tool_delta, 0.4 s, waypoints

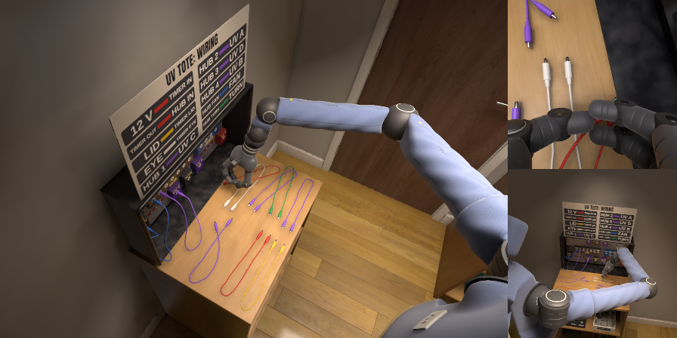R -12 1080 757, -32 93 -18, -72 -12 68, 0, tips 0 -9 158, 15 5 159, -15 8 159. Base. Camera 1132, 5 79 61, 100 -7 0

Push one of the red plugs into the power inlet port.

R506499490t500502498i500499499m500498499 B500500500
